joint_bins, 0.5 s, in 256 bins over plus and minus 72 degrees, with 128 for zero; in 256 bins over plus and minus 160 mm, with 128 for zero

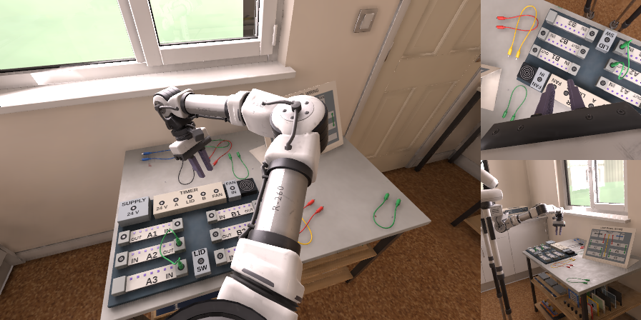R joints 43 107 -102 90 -70 104 5, 723 -47 187, -34 -26 -90, -62 78 1, 26. Torso joints 605. Base. Camera 249 -23 671, 70 -20 -69, -28 -96 0

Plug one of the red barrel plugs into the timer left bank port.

124 125 126 118 105 118 69 60 128 128 128 128
